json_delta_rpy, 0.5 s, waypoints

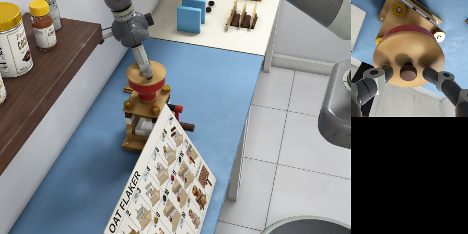R 670 75 274, -21 -16 -97, 58 -81 1, 43, tips 0 -37 176, 30 124 158, 0 30 178, -30 121 160. Base. Camera 158 1089 1098, 28 -68 -67, -93 -38 -1

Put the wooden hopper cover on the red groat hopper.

{"arm": {"position": {"x": -11.3, "y": -1.1, "z": 48.4}, "rotation": {"roll": 0.4, "pitch": -0.1, "yaw": 0.1}, "grip": 0.47, "thumb": {"thumb_x": 0.0, "thumb_y": -12.0, "thumb_z": -0.5}, "index": {"index_x": 0.0, "index_y": 0.4, "index_z": -0.2}, "middle": {"middle_x": 0.0, "middle_y": 15.8, "middle_z": 1.0}, "ring": {"ring_x": 0.0, "ring_y": 3.8, "ring_z": -3.7}}, "base": {"forward": 0.1, "left": 0.0, "turn_left": 0.0}}
